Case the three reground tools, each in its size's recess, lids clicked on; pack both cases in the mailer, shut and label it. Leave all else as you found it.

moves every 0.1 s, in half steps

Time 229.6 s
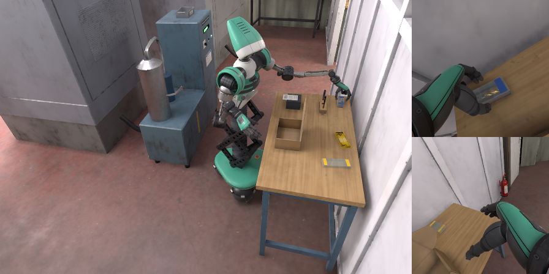C539 R557761583579561499501497400096t515488623i521606624m504606625r487607622l472604602e499798660 L743813729495598482407502536059t515490625i524416626m506416626r490459566l478461559e644771772

L500450500
L500458500
L500476500
hold
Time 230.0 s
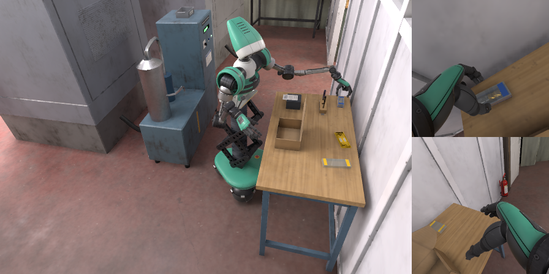C539 R557761583579561499501497400096t515488623i521606624m504606625r487607622l472604602e499798660 L743807729495598482407501536059t515490625i524416626m506416626r490459566l478461559e645769773

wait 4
L501500502
hold
hold
hold
Lt500501500i499499500m500501499
Lt500505501i498493501m499512496
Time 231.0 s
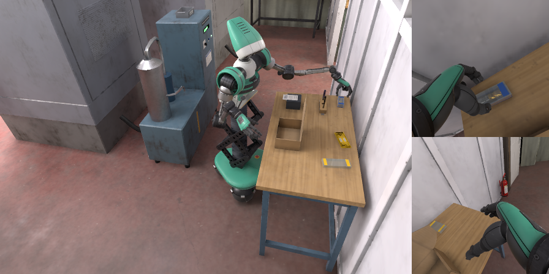C539 R557761583579561499501497400096t515488623i521606624m504606625r487607622l472604602e499798660 L744807729495598482407501536059t515490625i523416626m506417625r490459566l478461559e645769773

Lt500513500i495485500m498530480
Lt500518499i494482499m499536462
Lt500517498i493486497m501527459
Li496492498
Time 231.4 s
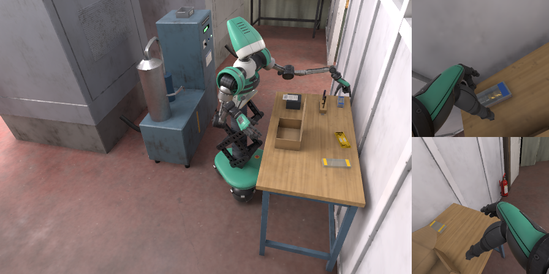C539 R557761583579561499501497400096t515488623i521606624m504606625r487607622l472604602e499798660 L744807729495598482407501536067t515508624i517397625m505454589r490459566l478461559e645769773

hold
Lm500501494
Lm500499495
hold
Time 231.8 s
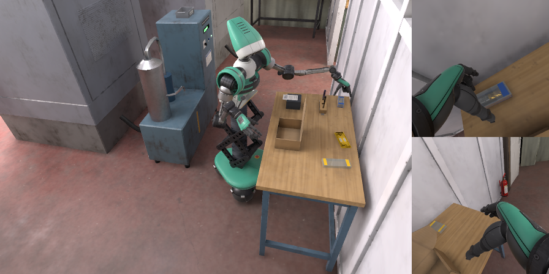C539 R557761583579561499501497400096t515488623i521606624m504606625r487607622l472604602e499798660 L744807729495598482407501536072t515512623i515394624m506457575r490459566l478461559e645769773

hold
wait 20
L479486486493494499500t500491502i500510502
L456470471487488500500t500485502i500515502
L434454464479484499500t500485501i500516501
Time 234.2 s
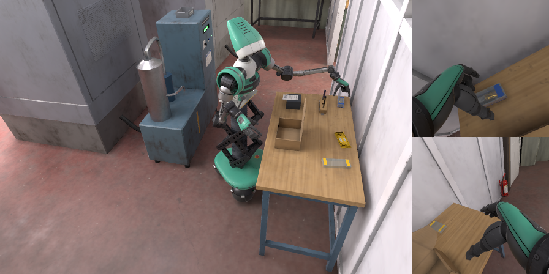C539 R557761583579561499501497400096t515488623i521606624m504606625r487607622l472604602e499798660 L739804726496597478405503532060t515505625i515403625m506456574r490459566l478461559e642773776

L423442463473480500500t500489500i500512500
L417434468470478499500t500491500i500511500
L417428473471476501500t500489500i500512500
L418426479471476501500t500489500i500512500
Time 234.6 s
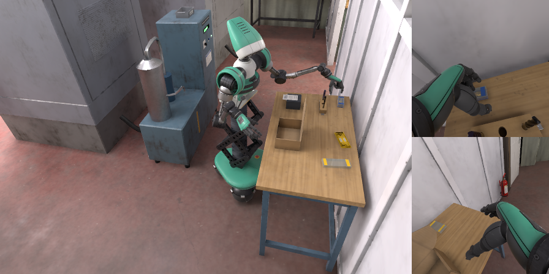C539 R557761583579561499501497400096t515488623i521606624m504606625r487607622l472604602e499798660 L725792719501592461402509517041t515492625i515417626m506456574r490459566l478461559e631783781

L418428484470476499500t500491500i500512500
L419436492470476499500t500491500i500505500
L424444496469476500500t500491500i500505500
L432460499470476502500t500498499i500505499
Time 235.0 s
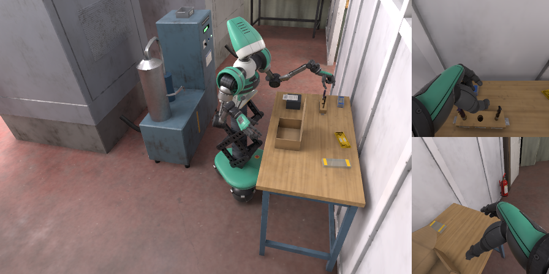C539 R557761583579561499501497400096t515488623i521606624m504606625r487607622l472604602e499798660 L709777716511582444401511497023t515480625i516429626m506456574r490459566l478461559e620791781

L440476501470476502500t501488497i501518496m500500498r500500498l501500499
L450498503470476499500t500497500i499502500m500501500r500501500l501500501
L458522506470476499500t501488498i501508498m500500499r500500499l500500499
L469552505470476499500t499502501i499492502m500500501r500500501l500500501e395528493
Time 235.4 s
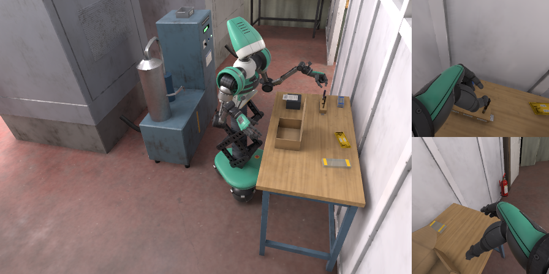C539 R557761583579561499501497400096t515488623i521606624m504606625r487607622l472604602e499798660 L696774716524566429404508475009t516471624i516438624m506457573r490460565l479461559e603799778

L479576504470476499500m500500501e397516514
L489596501472478498500e414504535
L499606498477482498500e437496539
L504596498482486500500e462492531
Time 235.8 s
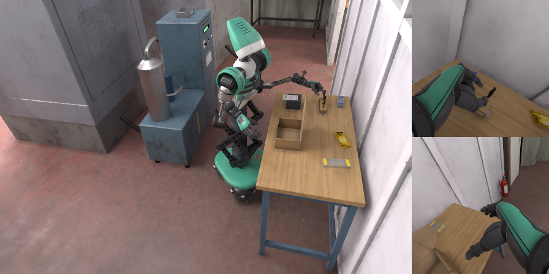C539 R557761583579561499501497400096t515488623i521606624m504606625r487607622l472604602e499798659 L694790716536553423408503460014t515473624i515433625m506457574r490460566l479461560e585800783

L504574498488490499500e481492521
L502542499e492496511
L500514500498498501500e497500504
hold
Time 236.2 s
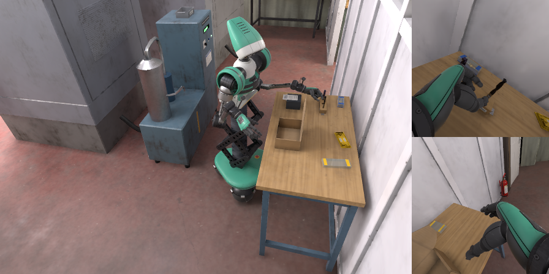C539 R557761583579561499501497400096t515488623i521606624m504606625r487607622l472604602e499798660 L695803716540547421411500454014t515474624i515433626m506457574r490460566l479461560e583799786

hold
hold
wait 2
L503498501
hold
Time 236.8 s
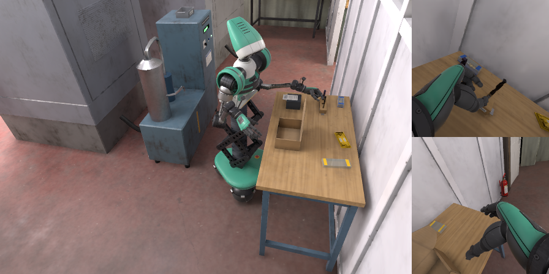C539 R557760583579561499501497400096t515488623i521606624m504606625r487607622l472604602e499798660 L695802716540547421411500454014t515474624i515433626m506457574r490460566l479461560e583799786

hold
hold
L509510487t500499500i500501500
L518518473500502500500
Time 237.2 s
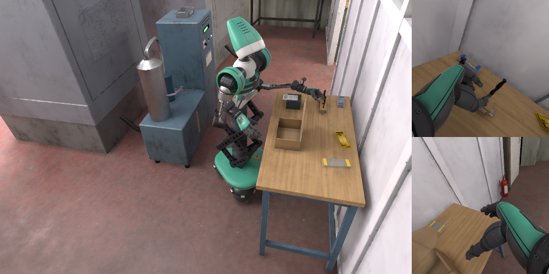C539 R557760583579561499501497400096t515488623i521606624m504606625r487607622l472604602e499798660 L696804714540547421411500454014t515474624i515433626m506457574r490460566l479461560e584800785

L519522466e528502488
L518520469500502500500
L517518471e525500492
L512514476
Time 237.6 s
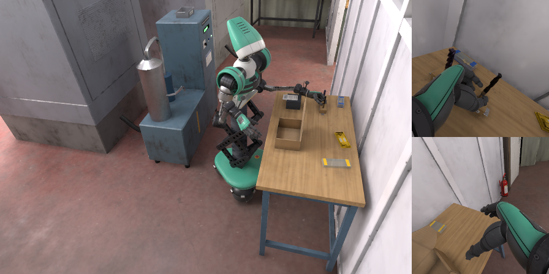C539 R557760583579561499501497400096t515488623i521606624m504606625r487607622l472604602e499798660 L700808708539547421410500456013t515473624i515433626m506457574r490460566l479461560e589800783

L506508486
hold
hold
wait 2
Lt500498500i500503500
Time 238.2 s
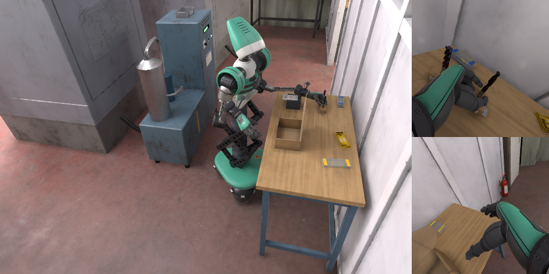C539 R557761583579561499501497400096t515488623i521606624m504606625r487607622l472604602e499798660 L700809707539547421410500456013t515473624i515433626m506457574r490460566l479461560e590800781

Lt500496500i500505500
Lt500496500i500506500
Lt500496500i500506500
Lt500496500i501506500
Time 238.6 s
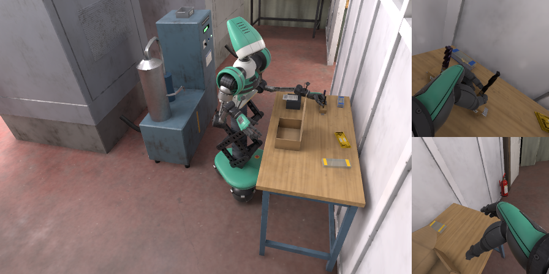C539 R557761583579561499501497400096t515488623i521606624m504606625r487607622l472604602e499798660 L700809707539547421410500456005t515468624i516440626m506457574r490460566l479461560e590800781

Lt500496500i501506500
Lt500496500i501506500
Lt500499500i500503499
Lt501495498i501506497m500500499r500500499l500500499
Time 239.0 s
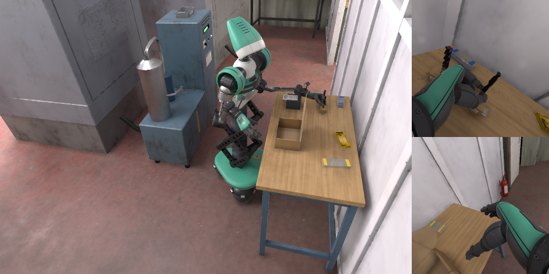C539 R557760583579561499501497400096t515488623i521606624m504606625r487607622l472604602e499798660 L700809707539547421410500456002t515467625i516443626m506457574r490460566l479461560e590800781

Lt501490497i502510496m500500497r500500497l500500497
Lt501487496i502512496l501500497
Lt501488496m500500497r500500497
Lt501488496m500500497r500500497l501499498
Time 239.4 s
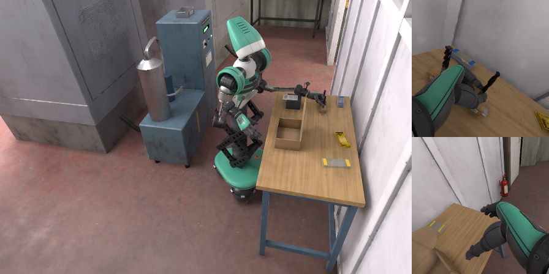C539 R557761583579561499501497400096t515488623i521606624m504606625r487607622l472604602e499798660 L700809707539547421410500456000t515466624i516445626m506457571r490460563l479461557e590800781

Lm500500497l500500498
Lm500500497r500500497l500500498
L500496500m500500497r500500497l500500498
L500482500
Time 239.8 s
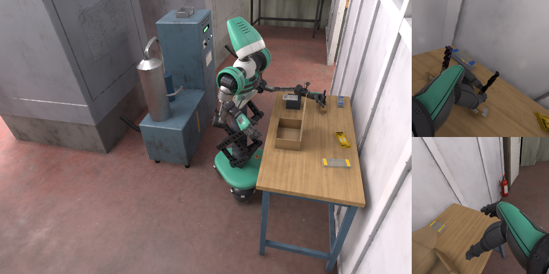C539 R557761583579561499501497400096t515488623i521606624m504606625r487607622l472604602e499798660 L700809707539547421410500455000t515465624i516445626m506456568r490460560l479460554e590800781

L500464500m500500497r500499497l500499498
L500456500
L500456500m500500497l500499498
L501454502
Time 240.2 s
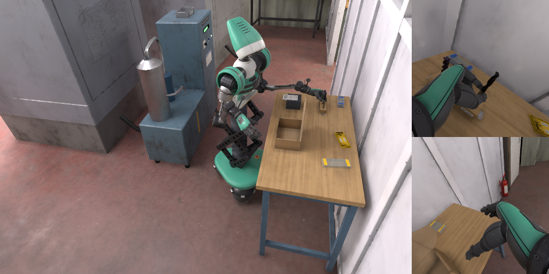C539 R557760583579561499501497400096t515488623i521606624m504606625r487607622l472604602e499798660 L700801706539547421410500455000t515465624i516445626m506456565r491459557l479459552e592800781

L502448504502502499500m500499498r499499499l500499499e523496511
L506436520510502497500e536488527
L508426538521502496500
L512420554529504494500
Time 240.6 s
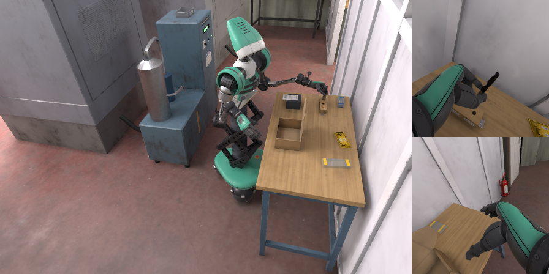C539 R557760583579561499501497400096t515488623i521606624m504606625r487607622l472604602e499798660 L702786712539554425410506457000t515465624i516445626m506455563r490458556l478458551e599798786

L514422563533506494500
L516426566535504493500
L516432566538504494500e553452556
L516438566538504494500e549450556
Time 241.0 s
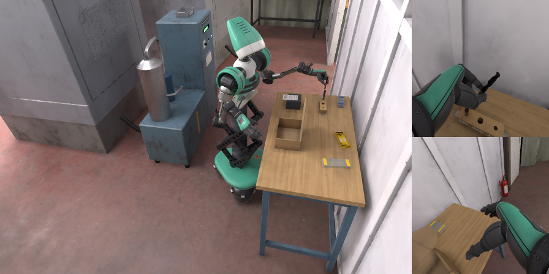C539 R557760583579561499501497400096t515488623i521606624m504606625r487607622l472604602e499798660 L705772727540570441409521464000t515465624i516445626m506455563r490458556l478458551e610790797

L514442567535506493500e540450552
L514448567535506493500e530452545
L516452566538504494500e524452542
L516458566538504494500e517454538
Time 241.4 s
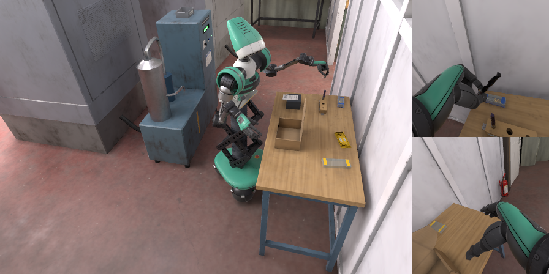C539 R557760583579561499501497400096t515488623i521606624m504606625r487607622l472604602e499798660 L708762741541582459409533474000t515465624i516445626m506455563r490458556l478458551e617779807

L516466566535504493500e510458537
L513470565535504493500
L513474565538504494500t503489497r500499499
L515480564538504494500
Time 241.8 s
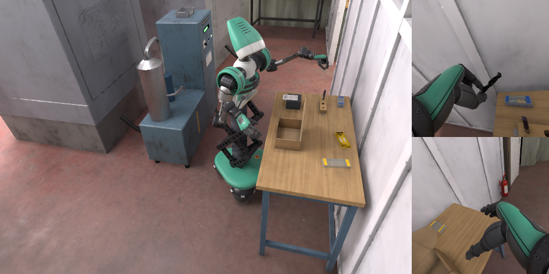C539 R557760583579561499501497400096t515488623i521606624m504606625r487607622l472604602e499798659 L711757756544588480410542488000t515465624i516445626m506455563r490458556l478458551e619771814

L515486564535504493500
L513490561533504494500
L510494551529502494500
L506496530518502495500
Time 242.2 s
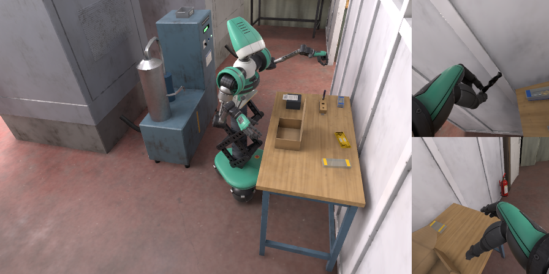C539 R557760583579561499501497400096t515488623i521606624m504606625r487607622l472604602e499798659 L714755768547588499412547500001t516466624i516445626m506455563r490457556l478458551e616768818

L503498510506500499500
L500498500
hold
hold
hold
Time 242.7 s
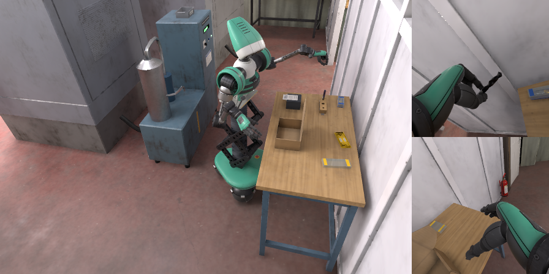C539 R557761583579561499501497400096t515488623i521606624m504606625r487607622l472604602e499798659 L714755769547588500412547500001t516466624i516445626m506455563r490457556l478458551e616768818

hold
L497498499
hold
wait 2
B500499497
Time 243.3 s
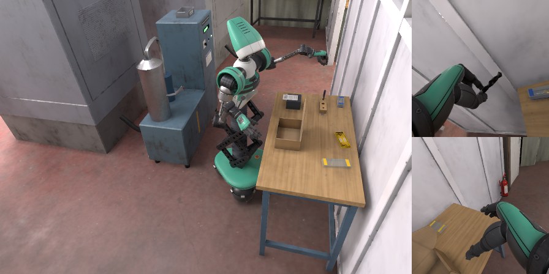C539 R557760583579561499501497400096t515488623i521606624m504606625r487607622l472604602e499798659 L714755769547588500412547500001t516466624i516445626m506455563r490457556l478458551e616768818

B501497489
B503494477
B505491465
B506488454
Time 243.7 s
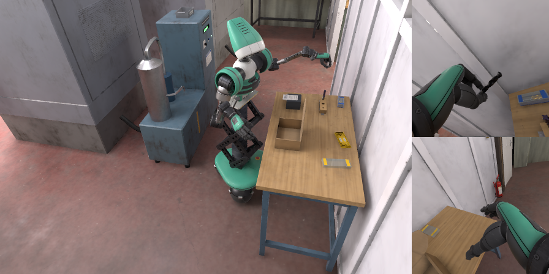C539 R545760580579561492493497400096t515488623i521606624m504606625r487607622l472604602e494798660 L717755752547588496412547507001t516466624i516445626m506455563r490457556l478458551e621768811

B507485444
B508483436
B509481429
B509480424
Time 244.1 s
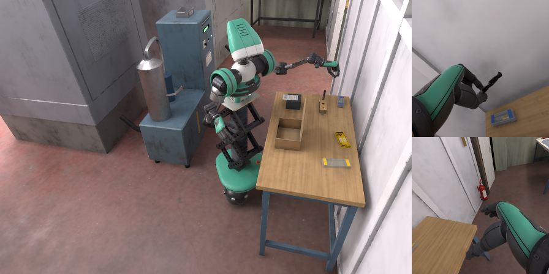C539 R515760575576561477474497404096t515488623i521606624m504606625r487607622l472604602e482798663 L717755711545588487415547524001t516466624i516445626m506455563r490457556l478458551e634768789

B509479421
B509479420
L498498501 B509479421
B509480425
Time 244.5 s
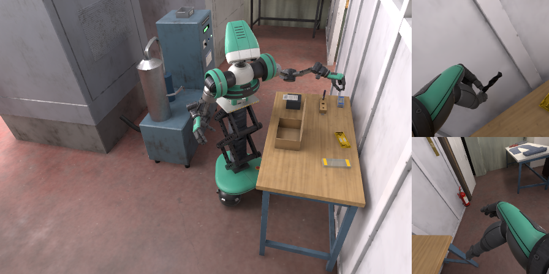C539 R479761576569561461452497412096t515488623i521606624m504606625r487607622l472604602e467798670 L707755662541588477423547543001t516466624i516445626m506455563r490457556l478458551e644768757

B509482430
B508484437
B506486446
B505488457
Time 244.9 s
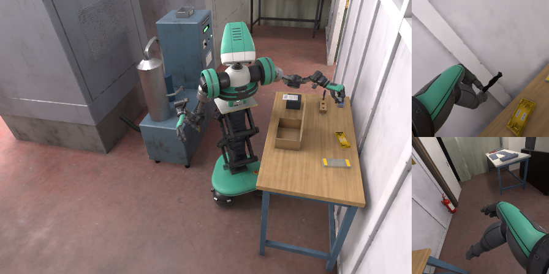C539 R453761583561561449438497422096t515488623i521606624m504606625r487607622l472604602e457798678 L692755628536588471431547556001t516466624i516445626m506455563r490457556l478458551e647768731

B504491468
B503495480
hold
hold
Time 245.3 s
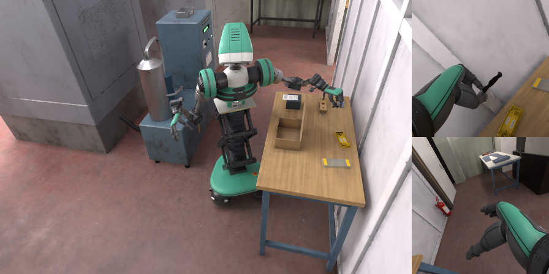C539 R445761586558561446434497425096t515488623i521606624m504606625r487607622l472604602e453798681 L686755619535588469434547559001t516466624i516445626m506455563r490457556l478458551e647768721

hold
hold
hold
hold
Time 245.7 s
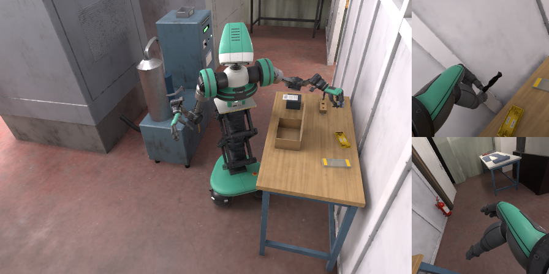C539 R446760586558561446434497425096t515488623i521606624m504606625r487607622l472604602e453798681 L687755619535588469434547559001t516466624i516445626m506455563r490457556l478458551e647768722

hold
hold
L501478502
L498456501
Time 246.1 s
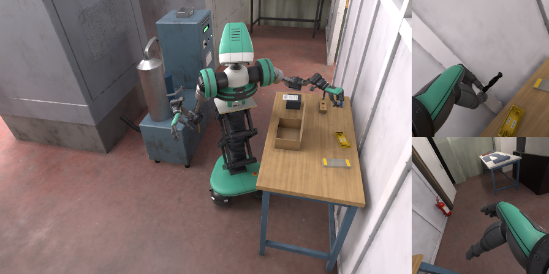C539 R446760586558561446434497425096t515488623i521606624m504606625r487607622l472604602e453798681 L687752619535588468434547559001t516466624i516445626m506455563r490457556l478458551e647768721

L498438501
L498432501
L500438500
L500452500
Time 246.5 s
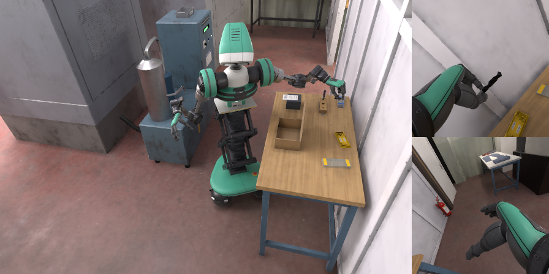C539 R446760586558561446434497425096t515488623i521606624m504606625r487607622l472604602e453798681 L687740619535588469434547559001t516466624i516445626m506455563r490457556l478458551e652761717

L498472501t501487496
L498488501
hold
hold
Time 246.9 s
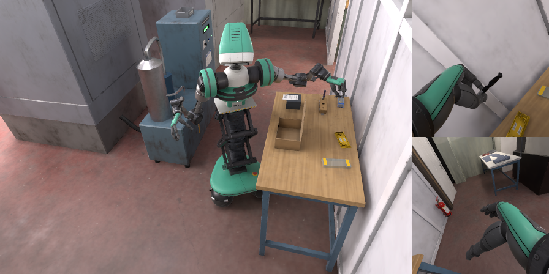C539 R446761586558561446434497425096t515488623i521606624m504606625r487607622l472604602e454798681 L687738619535588469434547559000t515466624i516445626m506455563r490457556l478458551e653758717

hold
L500500500
L502506495501500502500
L503514489504500503500
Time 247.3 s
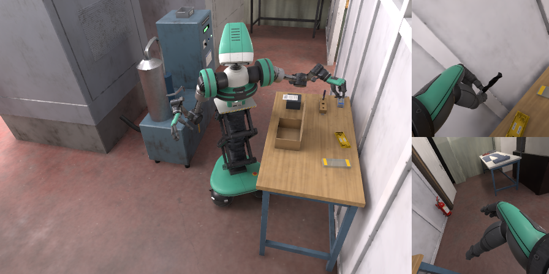C539 R446760586558561446434497425096t515488623i521606624m504606625r487607622l472604602e453798681 L687738619534589469434546559000t515466624i516445626m506455563r490457556l478458551e653758716

L503520485505498502500e502500490
L505528479506498504500e503504483
L505536475509498504500e503502479
L505542470511496503500e504498478
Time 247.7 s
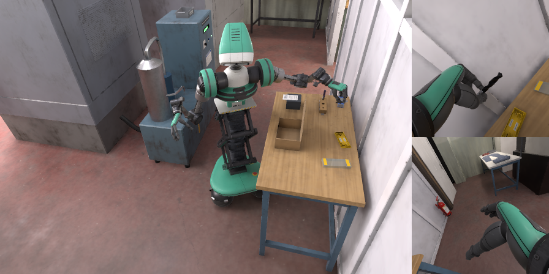C539 R446760586558561446434497425096t515488623i521606624m504606625r487607622l472604602e453798681 L688746614532591475432541561000t515466624i516445626m506455563r490457556l478458551e654758713

L504542469511494503500e505492475
L503548467513494507500e508490471
L502548468513492507500e509488469
L502548470513492507500e507488470
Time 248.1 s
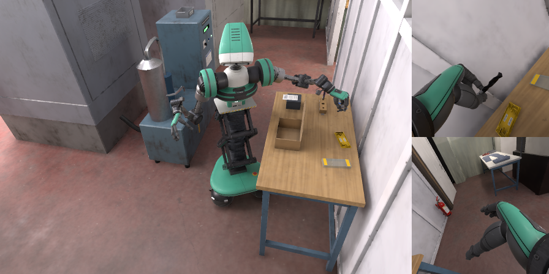C539 R446761586558561446434497425096t515488623i521606624m504606625r487607622l472604602e453798681 L689755608529594484428533561000t515466624i516445626m506455563r490457556l478458551e656756707

L504544473513490509500e506484468
L505542475514488511500e506482463
L507544478514486511500e505484461
L510544484516484510500e504484460
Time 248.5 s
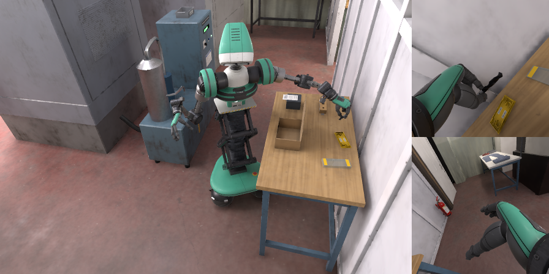C539 R446761586558561446434497425096t515488623i521606624m504606625r487607622l472604602e454798681 L690766603523597499420520556000t515465624i516445626m506455563r490457556l478458551e657753700

L514538488517482511500e502480456
L520534494516478514500e502476461
L526528502516476514500e502472465
L532522510516476514500e502470470
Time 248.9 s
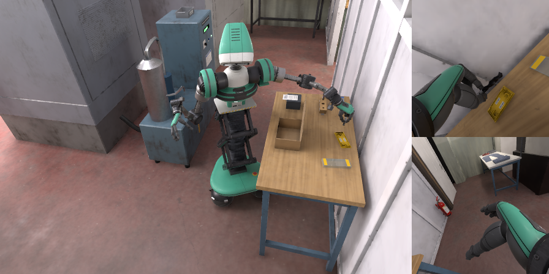C539 R446761586558561446434497425096t515488623i521606624m504606625r487607622l472604602e453798681 L694774603512598514410505544000t515465624i516445626m506455563r490457556l478458551e657748691

L536512518514474513500e502468472
L538508526512474514500e502468481
L540502529509474513500e503466483
L539496532508476512500e503468487
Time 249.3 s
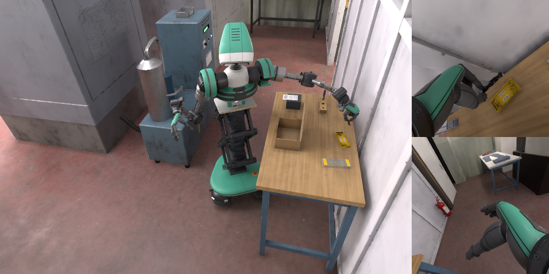C539 R446760586558561446434497425096t515488623i521606624m504606625r487607622l472604602e454798681 L702775609498597523404492526000t515465624i516445626m506455563r490457556l478458551e658741686

L536492531507478510500e501474488
L532492531506482508500e502478490
L527492527504484507500e501482493
L523490522504486507500e498482496
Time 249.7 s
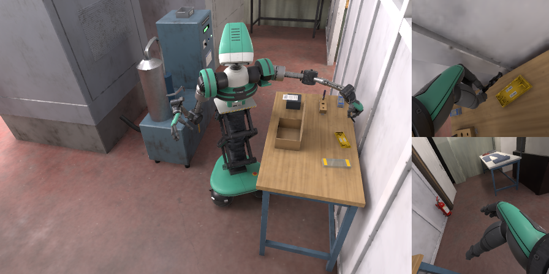C539 R446760586558561446434497425096t515488623i521606624m504606625r487607622l472604602e454798681 L708774615489596526402485512000t515465624i516445626m506455563r490457556l478458551e658736684

L515492517503490505500e500484496
L509494509
hold
hold
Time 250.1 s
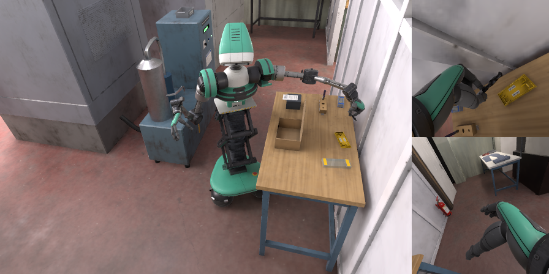C539 R446761586558561446434497425096t515488623i521606624m504606625r487607622l472604602e453798681 L710773617486595527402483509000t515465624i516445626m506455563r490457556l478458551e658734684

L498498501t503488496
hold
L501500502
L500520500
